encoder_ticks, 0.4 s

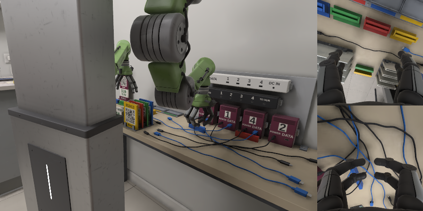R joints -1 -32 57 81 131 133 -11, 403 -190 60, 1 0 -100, -80 60 -1, 17, tips 18 -17 131, 18 16 130, -18 17 130, -18 -17 131. L joints 17 41 -17 96 75 -165 150, 559 342 143, 2 1 -100, 1 -100 -1, 126, tips 18 74 147, 18 -74 147, -18 -74 147, -18 74 147. Torso joints 736. Base. Camera -404 -408 367, 85 45 -26, 47 -88 2
2034,1686,2699,2965,3538,3564,1920,17,18,-17,131,18,16,130,-18,17,130,-18,-17,131,2238,2510,1855,3143,2906,167,3749,126,18,74,147,18,-74,147,-18,-74,147,-18,74,147,736,0,0,2048

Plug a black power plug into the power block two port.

1839,1654,2695,2970,3578,3514,1889,17,18,-17,130,18,16,131,-18,17,130,-18,-17,130,2238,2510,1855,3142,2903,169,3747,126,18,74,147,18,-74,147,-18,-74,147,-18,74,147,736,0,0,2048
